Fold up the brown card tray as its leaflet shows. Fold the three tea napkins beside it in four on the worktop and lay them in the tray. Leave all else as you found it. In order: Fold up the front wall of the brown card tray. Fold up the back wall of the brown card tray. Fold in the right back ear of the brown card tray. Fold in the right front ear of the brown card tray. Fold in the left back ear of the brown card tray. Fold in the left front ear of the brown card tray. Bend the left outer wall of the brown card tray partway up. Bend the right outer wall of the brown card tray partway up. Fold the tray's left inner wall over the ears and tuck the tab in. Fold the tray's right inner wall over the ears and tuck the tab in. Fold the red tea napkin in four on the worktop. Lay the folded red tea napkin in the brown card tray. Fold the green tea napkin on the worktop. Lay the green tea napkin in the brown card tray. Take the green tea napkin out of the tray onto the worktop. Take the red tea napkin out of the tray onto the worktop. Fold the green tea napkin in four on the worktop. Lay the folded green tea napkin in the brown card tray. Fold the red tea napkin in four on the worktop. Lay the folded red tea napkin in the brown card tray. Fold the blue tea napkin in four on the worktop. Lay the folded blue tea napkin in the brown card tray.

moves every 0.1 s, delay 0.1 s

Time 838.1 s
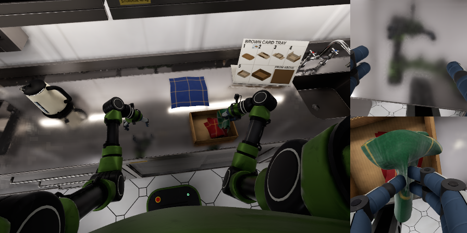C561 R573693356500598519600500499000t500489645i512505647m488507647e557658268 L444715354496600499599504515100t500559646i512442647m488442647e439656266

R492514499498497500500
R489514499498497500500
R486514499498497500500
R484513499498497500500
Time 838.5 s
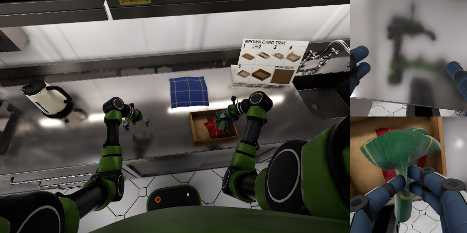C561 R571698356500599516600500502000t500489645i512505647m488507647e557658269 L444715354496600499599504515100t500559646i512442647m488442647e439656266

R483512499498498500500
R482511499498498500500
R482509499
R482508499499499500500
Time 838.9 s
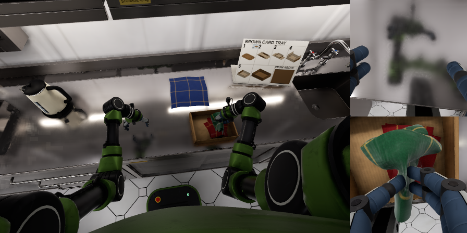C561 R565700355499599514600500506000t500489645i512505647m488507647e556656267 L443712351496600499599504516100t500559646i512442647m488442647e440653263

R483506499499499500500
R485505499
R489503499
hold
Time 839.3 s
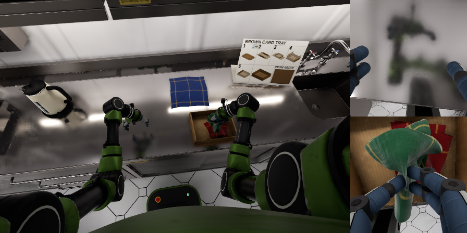C561 R560702355499599513600500507000t500489645i512505647m488507647e555656266 L443712351496600499599504516100t500559646i512442647m488442647e440653263

hold
hold
hold
hold
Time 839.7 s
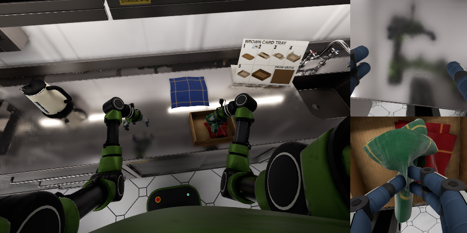C561 R558703355499599512600500507000t500489645i512505647m488507647e555656266 L443712351496600499599504516100t500559646i512442647m488442647e440653263

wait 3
R497501499
R494503499499500500500
R491505499498499500500
R489506499
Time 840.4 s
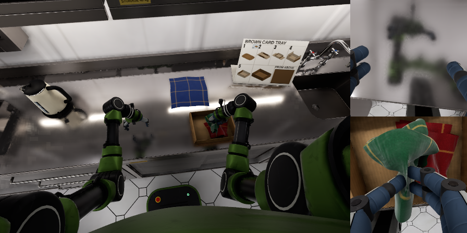C561 R557703355499599512600500508000t500489645i512505647m488507647e555656266 L443712351496600499599504516100t500559646i512442647m488442647e440653263

R488508500498499500500
R487509500
R486511500498499500500
R486512500498499500500
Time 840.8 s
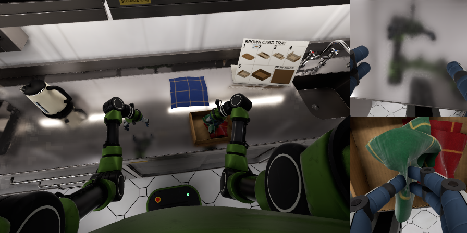C561 R554706355499600510600500509000t500489645i512505647m488507647e555656266 L443712351496600499599504516100t500559646i512442647m488442647e440653263

R485514500498498500500
R485515500498498499500
R486517501498498499500
R486517501497499500500
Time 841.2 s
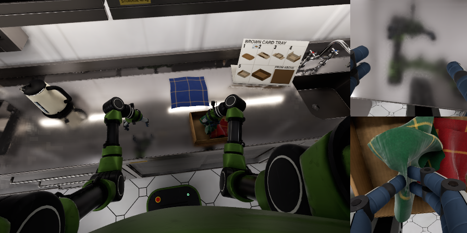C561 R549711356499600507599500510000t500489645i512505647m488507647e554656267 L443712351496600499599504516100t500559646i512442647m488442647e440653263

R488518501497499500500
R488517501
R490517500498498500500
R491516500
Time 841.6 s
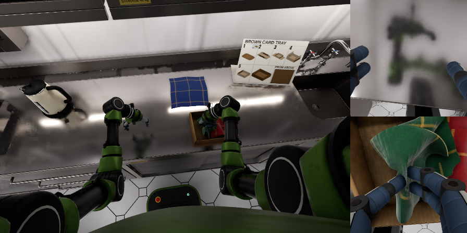C561 R545716356500600504599500512000t500489645i512505647m488507647e554655269 L443712351496600499599504516100t500559646i512442647m488442647e440653263

R492515500498498500500
R493514500
R494513500
R495512500499499500500
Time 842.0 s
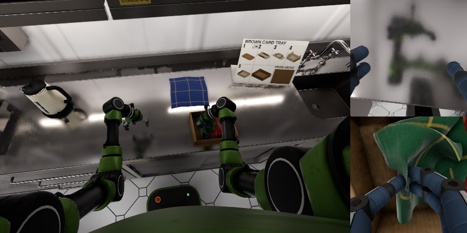C561 R543721356500600502599500513000t500489645i512505647m488507647e554655271 L443712351496600499599504516100t500559646i512442647m488442647e440653263

R497508500
hold
hold
hold
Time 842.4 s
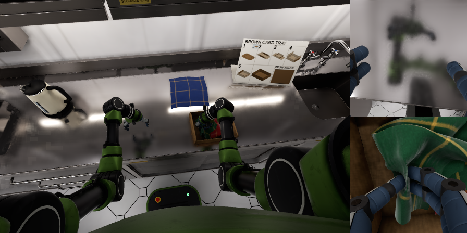C561 R542724357500600502599500514000t500489645i512505647m488507647e554655273 L443712351496600499599504516100t500559646i512442647m488442647e440653263

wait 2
R502495499
R504490498501501500500
R506485498
R507483498502501500500
R508481498502501500500
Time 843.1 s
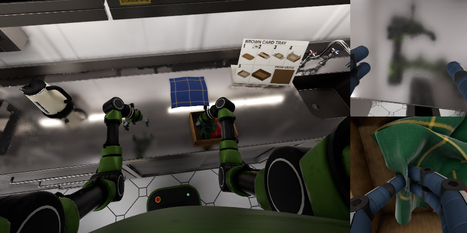C561 R543722356500600502599500514000t500489645i512505647m488507647e554655272 L443712351496600499599504516100t500559646i512442647m488442647e440653263

R509480497503502500500
R511478497503502500500
R512476496503502500500
R515474496503503500500
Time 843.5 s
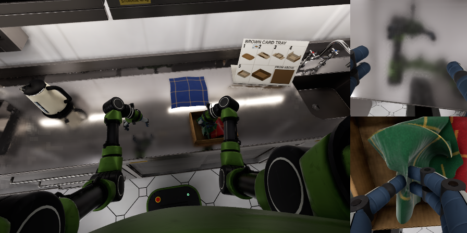C561 R545716356500600505599500512000t500489645i512505647m488507647e554655269 L443712351496600499599504516100t500559646i512442647m488442647e440653263

R517472496504503500500
R520470495504504500500
R523468494505505500500
R525467493505505500500
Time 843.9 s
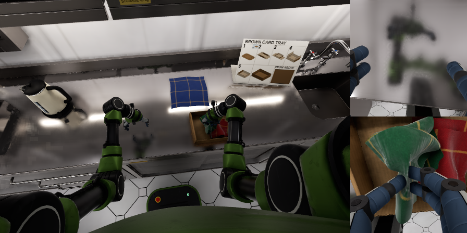C561 R551708355499600509600500509000t500489645i512505647m488507647e554656267 L443712351496600499599504516100t500559646i512442647m488442647e440653263

R526468492506506500500
R525469491505506500500
R524471489505506500500
R524472488505505500500
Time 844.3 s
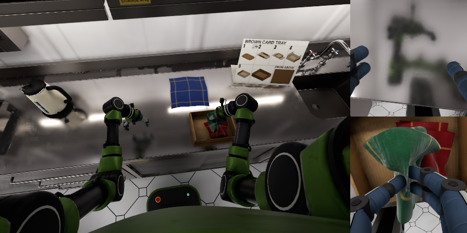C561 R558698354500599515600500503000t500489645i512505647m488507647e554656263 L443712351496600499599504516100t500559646i512442647m488442647e440653263

R523474487505505500500
R521477487505505500500
R518482487504504499500
R515488488
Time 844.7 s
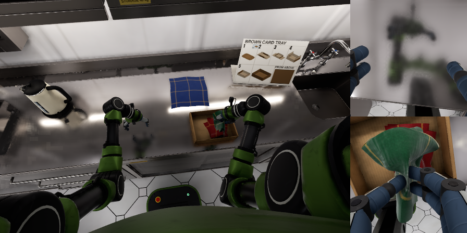C561 R566690350500598520600500497000t500489645i512505647m488507647e554656260 L443712351496600499599504516100t500559646i512442647m488442647e440653263

R513494489
R511499491
R509503492500500500500
R507505493500499500500
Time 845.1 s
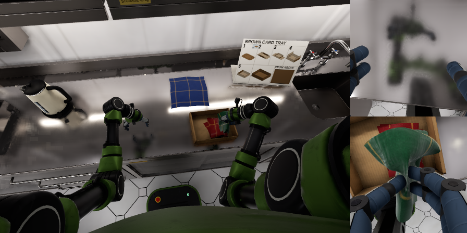C561 R570687347502597522600500495000t500489645i512505647m488507647e554656258 L443712352496600499599504516100t500559646i512442647m488442647e440653263

R506507493
R504506495500499500500
hold
hold
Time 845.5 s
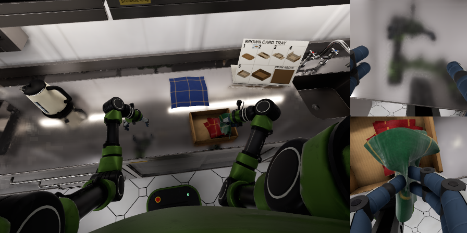C561 R573691347501598522600500495000t500489645i512505647m488507647e553659258 L444715354496600499599504515100t500559646i512442647m488442647e439656266

hold
R500499499
hold
hold
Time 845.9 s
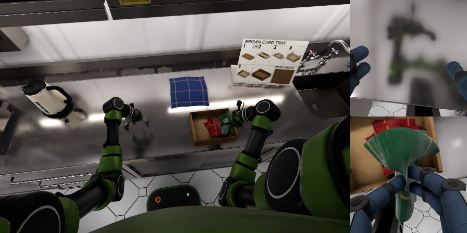C561 R573689345501598522600500496000t500489645i512505647m488507647e553656257 L443712352496600499599504516100t500559646i512442647m488442647e440653263

R500501499
R500504499500499500500
R500507499
R499508499500498500500
R499509499500498500500
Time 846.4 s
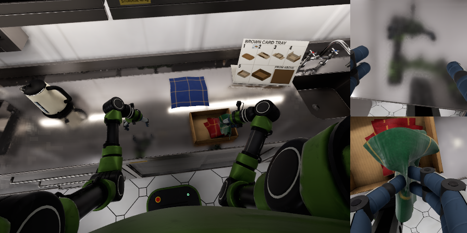C561 R573691346501598522600500497000t500489645i512505647m488507647e553656257 L443712352496600499599504516100t500559646i512442647m488442647e440653263

R499509499499498500500
R499508500499498500500
R498507501499498500500
R496506503499498500500
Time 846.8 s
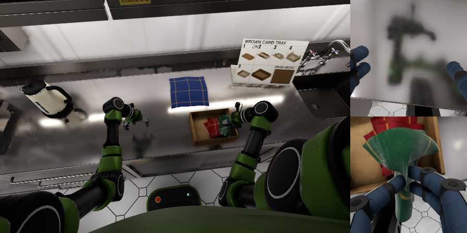C561 R572694346500598521600500499000t500489645i512505647m488507647e553656257 L443712351496600499599504516100t500559646i512442647m488442647e440653263

R494506505499498500500
R491505509498498500500
R489505513498497500500
R486505516497497501500
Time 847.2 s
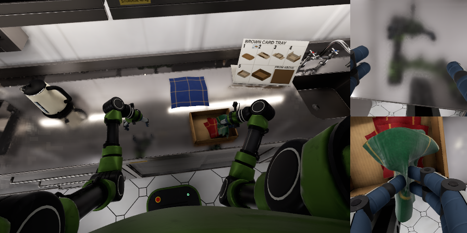C561 R570696348500598520600500502000t500489645i512505647m488507647e554656259 L443712351496600499599504516100t500559646i512442647m488442647e440653263

R484505518
R482506518497498500500
R482507515497498500500
R482509513497497500500
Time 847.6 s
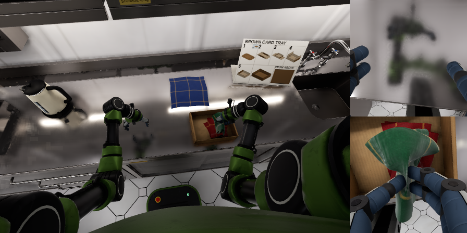C561 R566700355499599516600500503000t500489645i512505647m488507647e555659265 L444715354496600499599504515100t500559646i512442647m488442647e439656266

R482511511497497500500
R481513510
R481514508497498500500
R480516506497498500500
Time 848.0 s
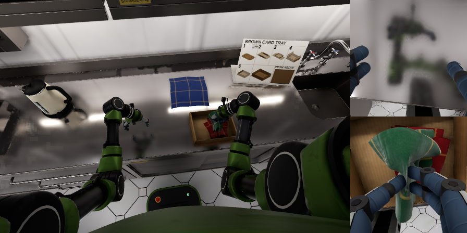C561 R560701357499599513600500507000t500489645i512505647m488507647e556656267 L443712351496600499599504516100t500559646i512442647m488442647e440653263

R480516504497498500500
R480517502497498500500
R480518500497498500500
R481518499497498500500
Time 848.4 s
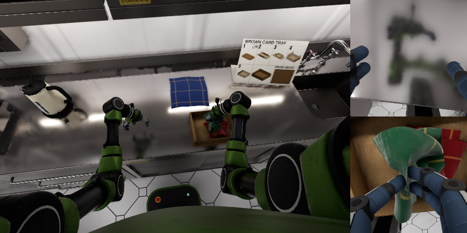C561 R554707359499600510600500509000t500489645i512505647m488507647e555655270 L443712351496600499599504516100t500559646i512442647m488442647e440653263

R482518498497498500500
R484518498497498500500
R486518497498498500500
R488517498498498500500
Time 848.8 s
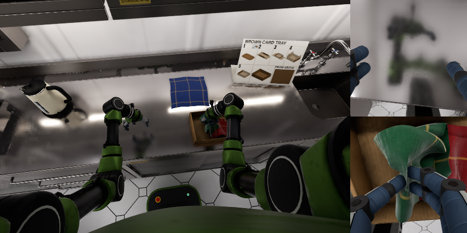C561 R548713358499600506599500511000t500489645i512505647m488507647e555655271 L443712351496600499599504516100t500559646i512442647m488442647e440653263

R489516497
R490514498498499500500
R491514498
R492513498499499500500
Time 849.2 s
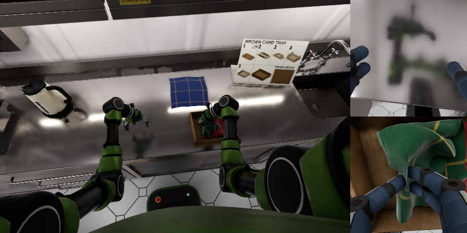C561 R545718358499600504599500513000t500489645i512505647m488507647e554655272 L443712351496600499599504516100t500559646i512442647m488442647e440653263

R493512498499499500500
R494512498
R494511498
R496509498499500499500
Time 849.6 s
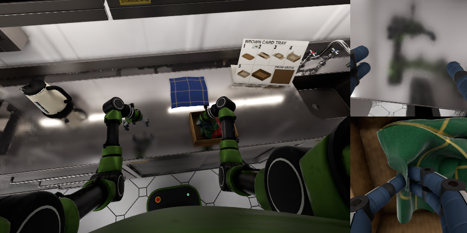C561 R543722357499600503599500514000t500489645i512505647m488507647e554655273 L443712351496600499599504516100t500559646i512442647m488442647e440653263

R497506499
hold
R499501499500500500500
hold
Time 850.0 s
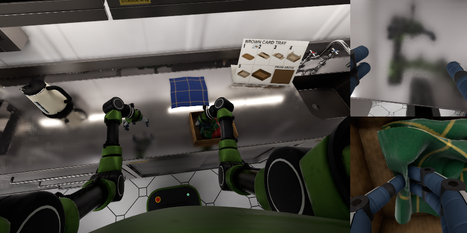C561 R542724357500600502599500514000t500489645i512505647m488507647e554655273 L443712351496600499599504516100t500559646i512442647m488442647e440653263

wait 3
R500501499
R500505499498500500500
R500508499498499499500
R500510499
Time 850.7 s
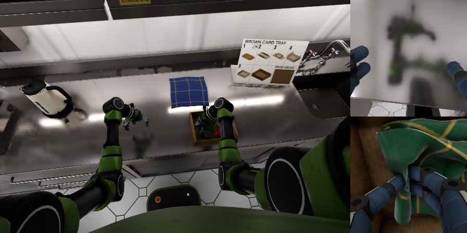C561 R542725357500600501599500514000t500489645i512505647m488507647e554655273 L443712351496600499599504516100t500559646i512442647m488442647e440653263

R500507499i500476486
R501503498
R501500498
hold
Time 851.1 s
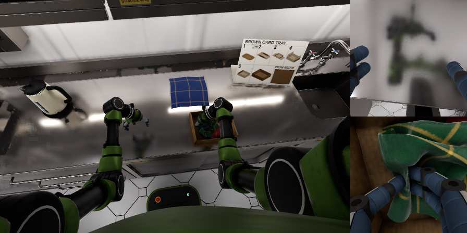C561 R542726358501600500599499515000t500489645i512505647m488507647e554654275 L443712351496600499599504516100t500559646i512442647m488442647e440653263

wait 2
R502502499t500525486i500481489m500480489
R504504499t500505496i500501497m500500497
R505505499t500483500i500522500m500521500
R506505500t500476501i500524501m500523500
